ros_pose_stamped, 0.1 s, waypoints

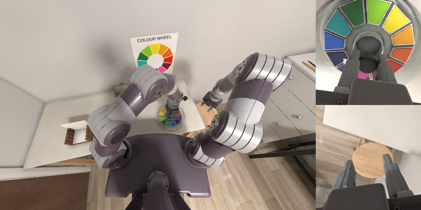R 360 -339 913, 0 0 -100, 73 68 0, 46. L 331 -96 880, 0 0 -100, 96 28 0, 29. Base. Head 0 60. Camera 8 -2 1560, 50 0 -87, 0 -100 0
right_pose: {position: {x: 0.3595, y: -0.3387, z: 0.9126}, orientation: {x: -0.400, y: -0.916, z: -0.001, w: 0.001}}
right_gripper: {position: 0.0459}
left_pose: {position: {x: 0.3306, y: -0.0957, z: 0.8802}, orientation: {x: 0.601, y: 0.800, z: 0.001, w: 0.002}}
left_gripper: {position: 0.0288}
base: {forward: 0.0000, left: 0.0000, turn_left: 0.000}
head: {pan: -0.001, tilt: 1.051}

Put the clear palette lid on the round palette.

right_pose: {position: {x: 0.3595, y: -0.3382, z: 0.9128}, orientation: {x: -0.400, y: -0.916, z: -0.001, w: 0.001}}
left_pose: {position: {x: 0.3307, y: -0.0958, z: 0.8710}, orientation: {x: 0.607, y: 0.795, z: 0.002, w: 0.000}}
left_gripper: {position: 0.0190}
base: {forward: -0.0004, left: -0.0001, turn_left: 0.000}
head: {pan: 0.003, tilt: 1.039}
